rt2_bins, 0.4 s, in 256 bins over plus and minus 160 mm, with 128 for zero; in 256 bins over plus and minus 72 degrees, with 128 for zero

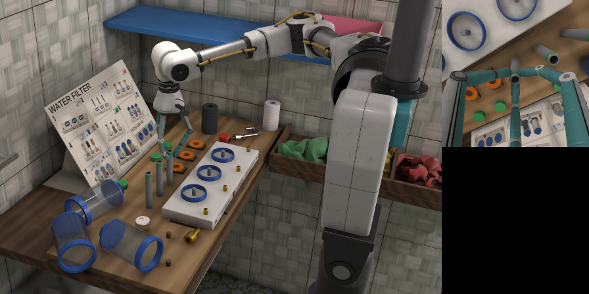R 558 -364 904, -1 0 -100, 87 50 -1, 15, tips 0 -14 199, 12 7 199, -12 7 199. Base. Camera -25 849 1702, 29 -82 -50, -93 -36 5

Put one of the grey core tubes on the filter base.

0 124 122 157 128 128 128 255 128 131 127 125 126 126 131 126 126 128 128 128
